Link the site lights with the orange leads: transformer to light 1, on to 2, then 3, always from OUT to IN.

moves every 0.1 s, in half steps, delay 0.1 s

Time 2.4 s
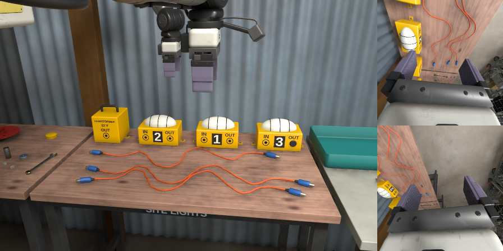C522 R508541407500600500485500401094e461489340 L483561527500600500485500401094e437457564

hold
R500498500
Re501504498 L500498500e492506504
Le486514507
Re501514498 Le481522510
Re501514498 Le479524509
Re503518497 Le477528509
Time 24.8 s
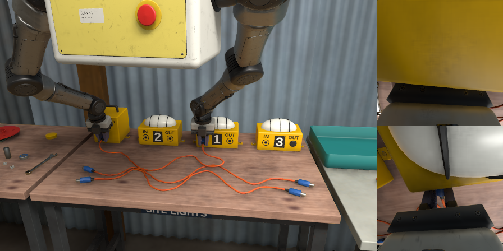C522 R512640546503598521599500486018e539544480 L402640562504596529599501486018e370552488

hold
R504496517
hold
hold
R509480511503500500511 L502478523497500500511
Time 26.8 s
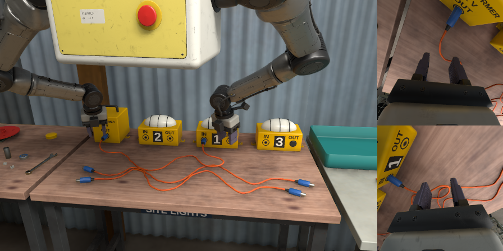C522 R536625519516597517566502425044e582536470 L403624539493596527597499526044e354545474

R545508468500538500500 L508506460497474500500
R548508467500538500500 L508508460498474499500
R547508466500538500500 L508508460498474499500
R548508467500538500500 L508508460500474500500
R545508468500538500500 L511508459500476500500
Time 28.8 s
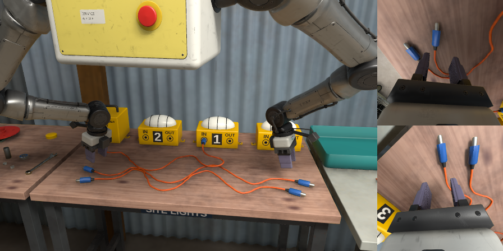C522 R584633485521597490452502412044e607537436 L411632502481597514555499583044e358557452

R505502497
hold
hold
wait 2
R506504492 L493510502
R515514482 L483520504499496502500
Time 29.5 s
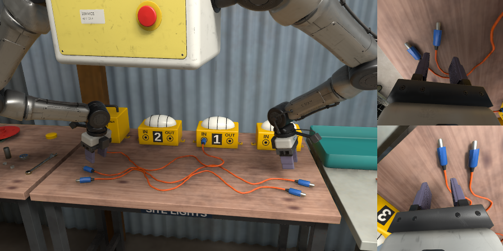C522 R585633484521597490452502412044e608537434 L411632501481597514555499583044e357557452

R529526469497502500500 L475534502499492502500
R531536466 L473542504499490502500
R526540472497500500500 L478544505500492500500
R517540483 L486538504500496500500
R509534492 L492532501
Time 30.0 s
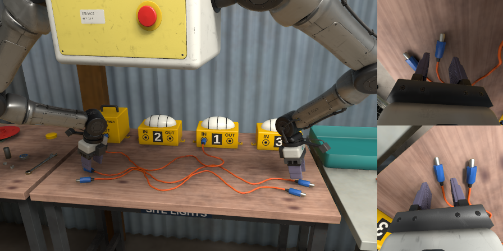C522 R591641477521597488452500413044e608540431 L405642503479597512550500587044e360559451

R504528495500500500460 L496526502500500500460
R501516498500500500460 L499516502500500500460
R502508501500500500460 L500508500500500500460
hold
R500502500500500500462 L498502499500500500465
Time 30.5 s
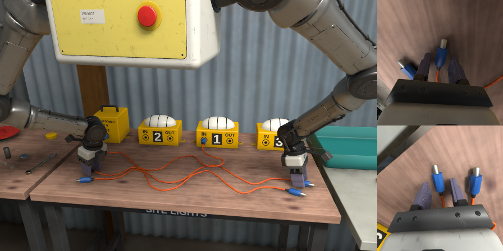C522 R592646477521597488452500412038e606542432 L404647503479597512550500587035e361561451

hold
hold
hold
hold
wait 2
R499484502 L500492500
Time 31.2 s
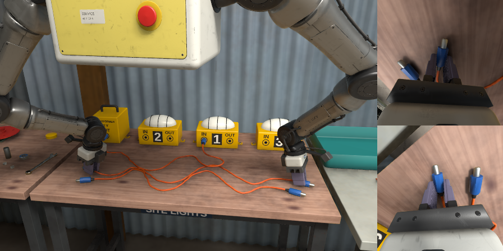C522 R592647477521597488452500412018e606542432 L404647503479597512550500587018e361561450

R495466503 L502482501
R490448512500492500500 L505468504
R483440520500482500500 L509460508500504500500e484484513
R477444525500472500500 L512456513500512500500
R475458523500466497500 L516456519500520500500
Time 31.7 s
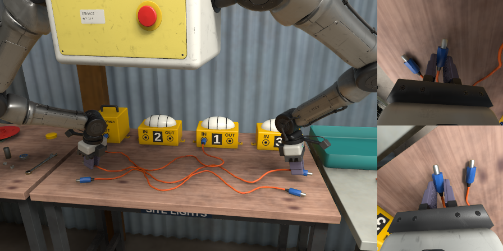C522 R589634480522597491462500407018e610536431 L406639504479597513553500585018e358557453

R471470525498462499500 L522466521500524500500
R467480527498462499500 L525476523500526500500
R464486530500462500500e490494531 L531484526500526500500
R464492530500462500500 L531490526500526500500
R461496530500462500500 L533494526500526500500
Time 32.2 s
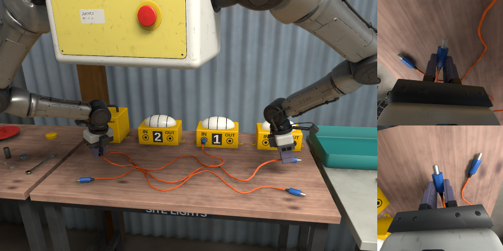C522 R580629487525597499496500400018e609534438 L412633510482597517571500571018e359557459

R460500529501464498500 L533498526500526500500
R460502529501464498500 L533500526498526499500
R463502529500462500500 L533502526498526499500
R461504530500462500500 L533502526501526498500
R461504530500462500500 L535502524501524498500
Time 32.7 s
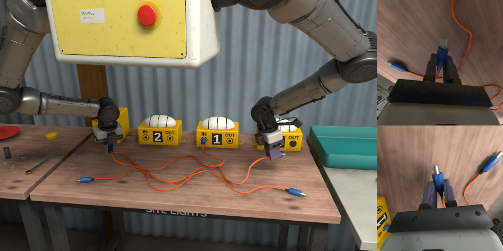C522 R571630494525597507526500403018e605535444 L420633516487597520584501554018e363558464

R460506529501464498500 L533504523500524500500
R461504530501464498500 L533504526500526500500
R461504530500462500500 L533504526500526500500
R461504527500462500500 L533504526500526500500
R461504527501464498500 L532506524500526500500
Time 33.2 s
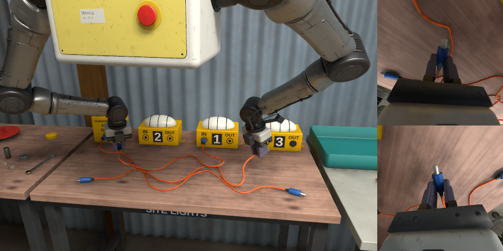C522 R561631502522596515557500418018e599536451 L429633523492597523594500533018e368560469

R461506527501464498500 L532506524501526498500e517502530
R459506531500462500500 L531506526501526498500
R459504531500462500500 L529506527500526500500
R461504530500464500500 L531506526500526500500
R463506529502464501500 L532506527500526500500
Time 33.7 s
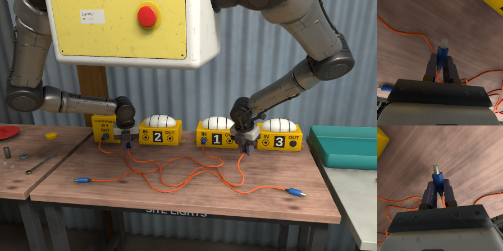C522 R550632510517596522581500441018e593537459 L437635529497597524600500510018e373561476

R463508532503462500500e470494532 L528508529500526500500
R465510533501462498500 L524510531500524500500
R463510537500462500500 L524514533500520500500
R468514538500464500500 L520516535500516500500
R474518546502470501500 L515512531500510500500
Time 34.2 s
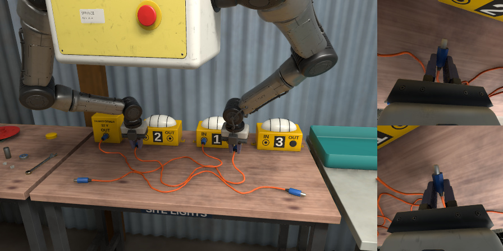C522 R540635519507596528597500475018e583536468 L444639538503597524599500487018e381562484

R479522550502476501500 L511508527
R487520544 L505504519
R494512532500496500500 L504502514
R499506520 L501502508
R500502513
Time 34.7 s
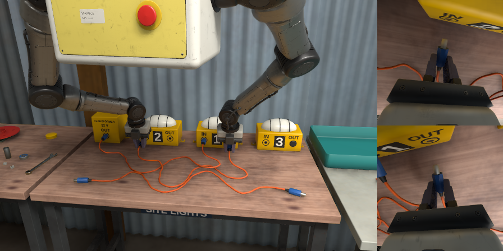C522 R537639529504596529599500486018e575537473 L446640543503597524599500486018e385562486

hold
L500500500
hold
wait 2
R501498511494500500500 L499498510
R503498524492500501500 L500498518
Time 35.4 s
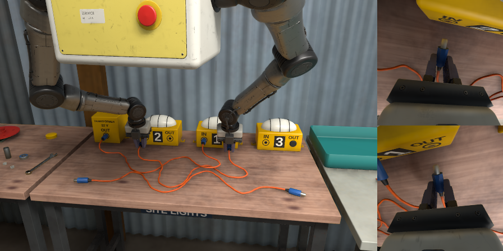C522 R537640530504596528599500485018e574538474 L446640543503597524599500486018e385562487

R504498529492500501500 L502496525
R503500524 L505498525
R503502521 L503500521
R503500521 L503500521
R502500523 L503500524
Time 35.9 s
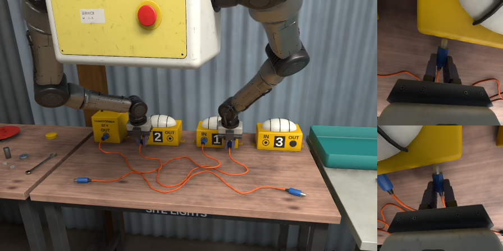C522 R538640536503597523599500486018e569538476 L447640549503597524599500486018e388562489

R502500523 L505500522
R501498517 L501500517
hold
hold
R502498507503500500500
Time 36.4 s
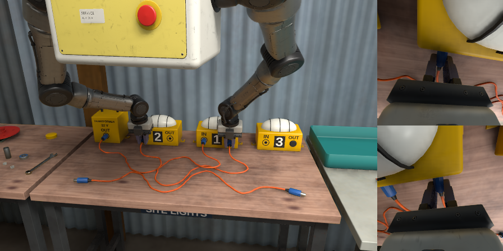C522 R539640539503597523599500485018e566538477 L447640552503597524599500486018e390562491

hold
hold
R503494524503500500500 L503496518
R506492539506500500500 L504494529503500500500
R507490548 L506492542506500500500
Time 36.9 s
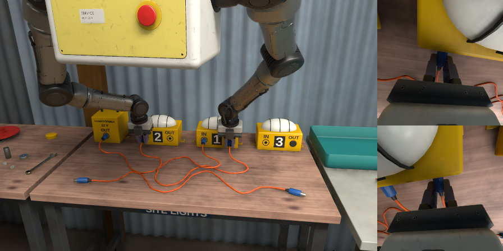C522 R539640540504597524599500485018e565539478 L447640552503597524599501486018e391562492

R509488552507500498500 L507490553507500498500
R508486556 L508488559507500498500
R509486560511500499500 L509486560510502498500
L510486563
hold
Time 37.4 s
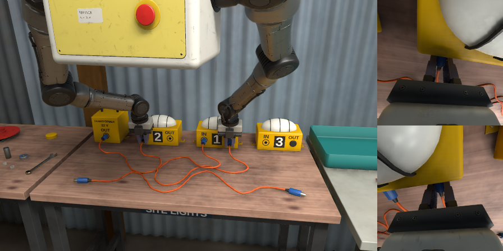C522 R539640541504597523599499485018e563539478 L447640554503597524599501486018e393561493

hold
hold
R505490538506500500500 L506492539507500498500
R503494518502500501500 L505496519503500497500e494500498
R500496503 L502498504501502498500
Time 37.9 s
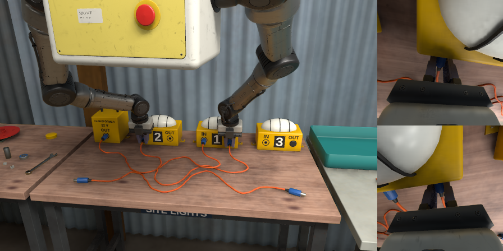C522 R539640541504597523599499485018e563539478 L447640554503597523599501486018e393561493

R498496493 L500498494
R498496490 L499498492503500500500
hold
hold
hold
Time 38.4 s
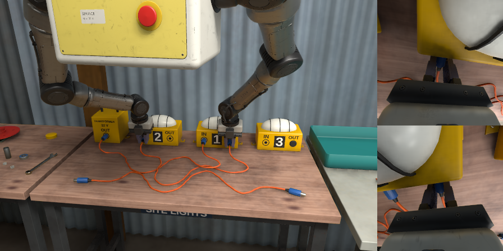C522 R539640541503597524599500486018e566539477 L447640554503597524599500486018e391562492

R498496496500500500515 L501498496500500500515
R500496500 L501498498
L502498501
hold
hold
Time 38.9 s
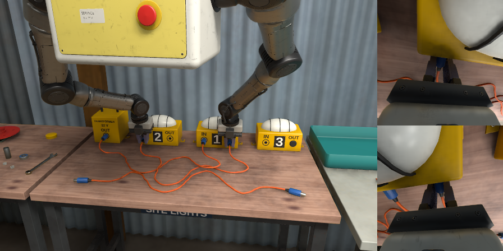C522 R539639541503597523599500486026e565539477 L447640554503597523599500486026e391561492

hold
hold
hold
hold
R500486494500500500511 L500488494500500500511
R499470486 L497474487
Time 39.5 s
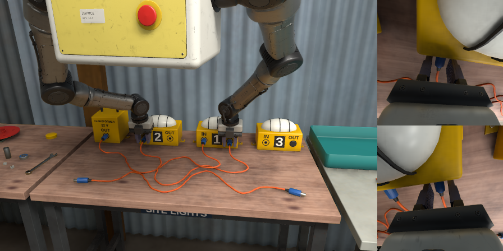C522 R539638540503597524599500486033e567538477 L447639553503597524599500485033e391561492

R503452466500502500500 L493460474
R507446445500508500500 L488452461500498500500
R512454437500520500500 L484454447500488500500
R512470442500532500500 L482464443500476500500
R511480449500538500500 L481476448500468500500
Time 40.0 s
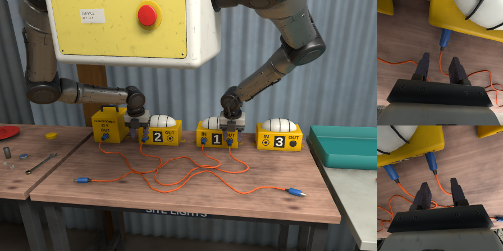C522 R540628529506597524597500476044e580529475 L445629544502597524600500491044e382559489

R513488456500538500500 L482484456500466500500
R515492458500538500500 L484490460500466500500
R516494459500538500500 L484492460500466500500e484504476
R518498457497538500500 L482496459500466500500
R519500459499538502500 L479498459500466500500
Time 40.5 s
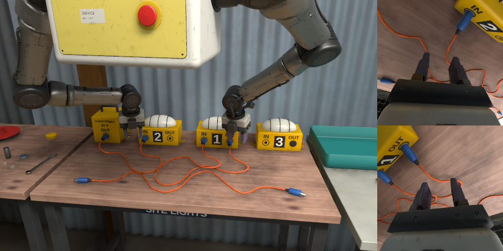C522 R544625518514597521583500445044e588529469 L440625533495597524598500521044e376560481

R520502457500538500500 L479502459500466500500
R523504457500538500500 L478502461500466500500
R521504460500538500500 L479504459500466500500
R522506461500538500500 L478504461499466502500
R522508461500538500500 L477506459499466502500
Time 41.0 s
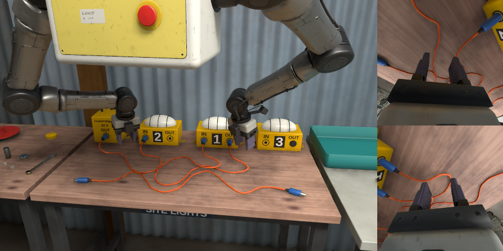C522 R549625507519597515559500420044e594532462 L435625522488597521586500550044e372562473

R525508461498538499500 L478508461500466500500
R523508460498538499500 L478510461500468500500
R523508460500538500500 L478508461500468500500e489502470
R523508460500538500500 L478508461500466500500e489502470
R523508460500538500500 L478508461500466500500e490504468
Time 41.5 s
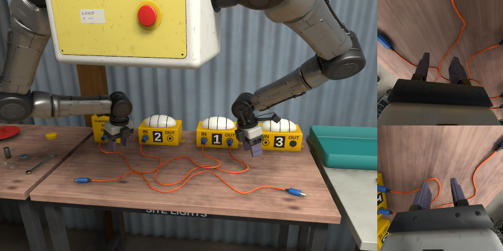C522 R556627496524597506525500403044e599536453 L428628511482597516565500576044e369564462

R522508461500538500500e516504474 L478510461500466500500
R524508462500536500500 L478508461500466500500
R524510462500536500500 L478508461500468500500
R523510460500538500500 L478508461500466500500
R522508458500538500500 L477510459499466502500
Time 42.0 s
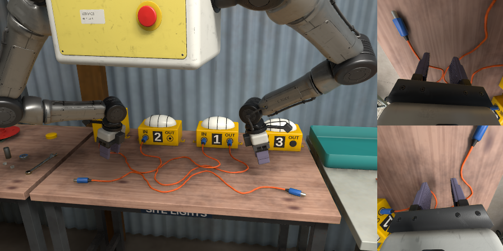C522 R562629487524597499495500400044e602537447 L423630502478597510542500591044e367565454

R522506461500538500500 L478510461499466502500
R522508461500538500500 L478508461500468500500
R522510461500538500500 L479508459500468500500
R523510457500534500500 L476510457500474500500e488492464
R526510454500528500500 L478510458500482500500e483486467
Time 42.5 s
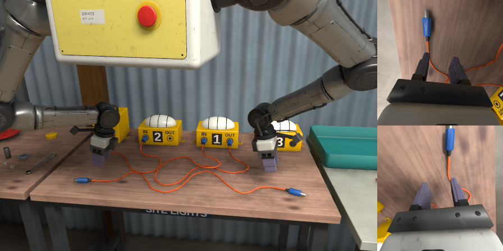C522 R568632475522597490459500409044e607538436 L417632490476597502511501599044e365564442

R523508460500516500500 L480506468502490501500e484486476
R517506470500506500500 L487504476
R511504483500502500500 L493504486
R506502490 L495502493
hold
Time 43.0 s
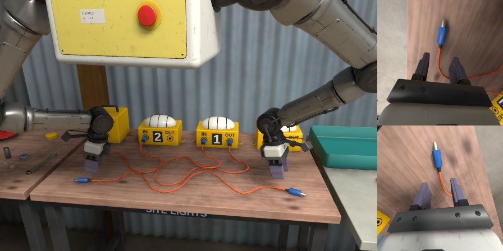C522 R572633468521597488451500413044e609537431 L413633485476597502507500600044e363562438

R501500498
L500500500
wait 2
R508508496 L492508501
R518516491 L480516502500498500500
R530528483500502500500 L470528501500496500500
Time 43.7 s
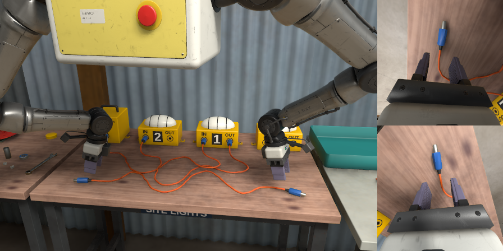C522 R573634467521597488452500412044e610537430 L412634485475597502507500600044e362562437

R533538483500504500500 L467538501500494500500
R527540486 L473540501
R518536491 L483536501
R509532495 L490530502
R505528497500500500460 L496526502500500500460
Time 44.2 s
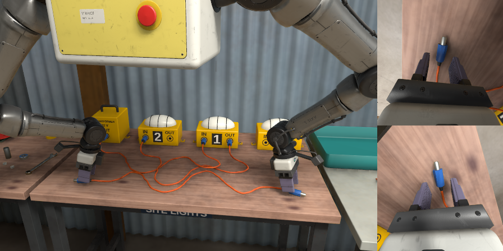C522 R580644464521597488450500413044e608541427 L405644485475597501504500600044e363562436

R500518500500500500460 L497518500500500500460
R502508501500500500460 L500508500500500500460
L500502500500500500460
R500500500 L500500500500500500467
R500500500500500500463 L500500500
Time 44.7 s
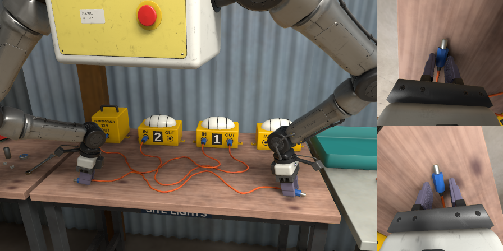C522 R580647464521597488450500413028e607542428 L405647485475597501504500600019e364563436

hold
R500500500
hold
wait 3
R499484502 L502486501
R499468504500498500500 L503472503e485490508
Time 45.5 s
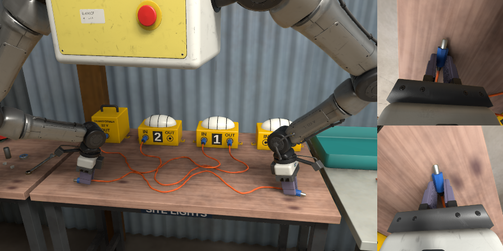C522 R580647464521597488450500413018e607542428 L405647485475597501504500600018e364563436

R500452513500490500500 L511452509500506500500
R500448521500480500500 L520440517500512500500
R499454526500472500500e514470514 L528440523500520500500
R500466528500466500500 L531448526500528500500
R497476531500462500500 L535460530500534500500
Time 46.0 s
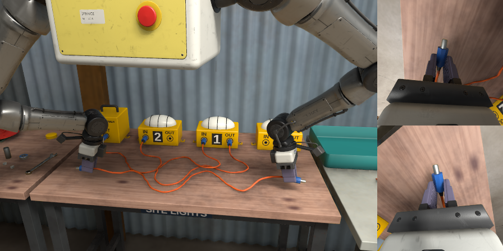C522 R580635468522597492464500407018e612535429 L410633489476597504515500599018e360560441

R496484533500462500500 L540472531500534500500
R496490536500462500500 L545484530498534499500
R498492537500464500500 L547490531498534499500
R496496539500464500500 L548494533500534500500
R495498537500462500500 L548498533500534500500e525512542
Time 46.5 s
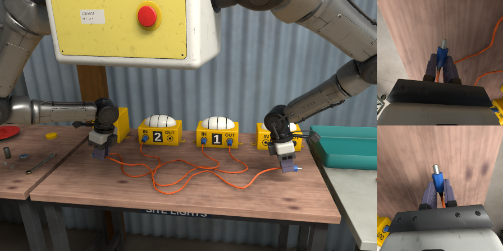C522 R579632476524597499494500400018e611533433 L419628496478597510541500591018e363562449

R495500537500462500500 L548502533500534500500e526512543
R496500539500462500500 L547506531500534500500e527512539
R495502537500462500500 L550506531500534500500
R496502539500464500500 L550506531500534500500
R495504537500464500500 L548506533501534498500
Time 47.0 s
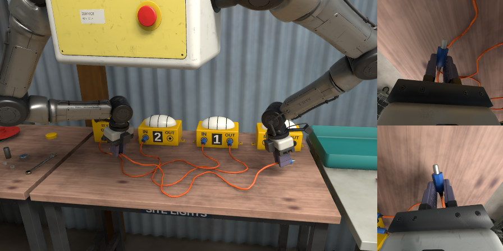C522 R578632487523597507532500405018e609531441 L433629505482597517569501572018e372566461

R493504539500462500500 L547506531501532498500
R495504537500462500500 L548506530500532500500
R495504537500464500500 L550506531498534499500
R495504537502464501500 L550506531498534499500
R492504538502462501500e487490531 L548506533500534500500
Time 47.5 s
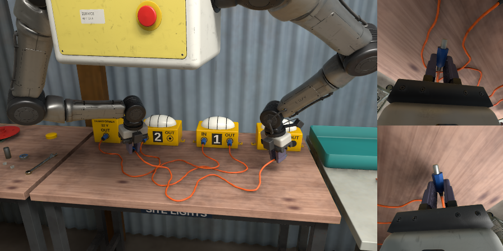C522 R576633497519597515561500421018e606530448 L446630513488597521588500548018e380569469

R494506535500462500500 L548506530500534500500
R495504537500464500500 L548506530500534500500
R495504537500464500500 L547506531500534500500e530496539
R495506537500462500500 L548508533501534498500
R496506539500462500500 L546510536501534498500
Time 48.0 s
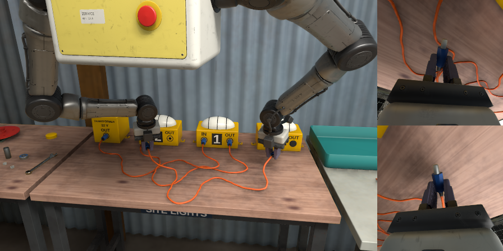C522 R575634507513597520584500446018e602528455 L459632521495597524598501519018e389569479

R496508536500462500500 L543512536500534500500
R496508536500464500500 L542516540500534500500
R498510537500464500500e479504522 L541520545500530500500
R499514541500468500500e476514516 L534524547498522499500
R500516544500474500500e470518520 L527524546500514500500
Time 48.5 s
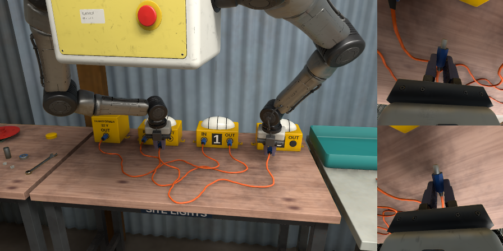C522 R574637515506597523596500473018e597528461 L469636531502597525600500492018e397568486

R499514541500484500500 L519516537
R502508535 L511508525
R505504519 L504502514
R502502510 L501502508
R499500504
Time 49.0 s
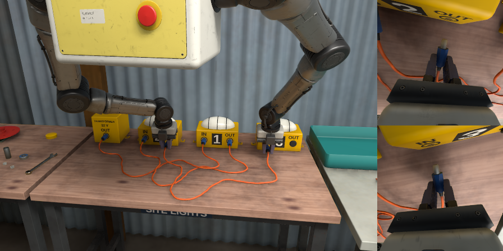C522 R575640525503597524599500486018e591532465 L473640539503597525599500486018e405567490

hold
hold
hold
hold
R502500510 L501498508
R503500518 L503498518
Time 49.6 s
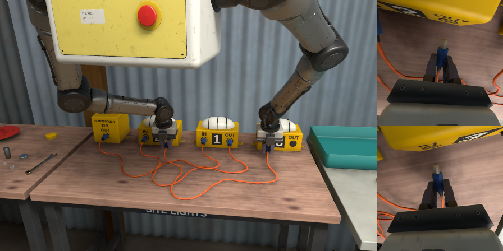C522 R575640526503597524599500486018e590532466 L473640540503597525599500486018e405567490

R503498524 L504498527
R503498524 L502498525
R503500521 L502500523
R503502521 L503500521
R503500521 L505500522
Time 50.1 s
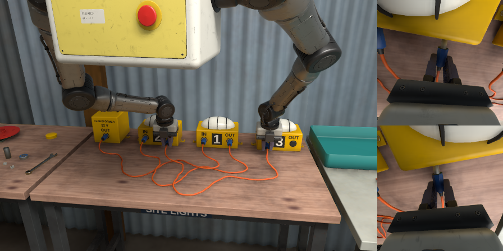C522 R575640531503597524599500486018e587533467 L474640545503597525599500486018e408566492

R502498523 L505498522
R503498518 L503500518
hold
hold
hold
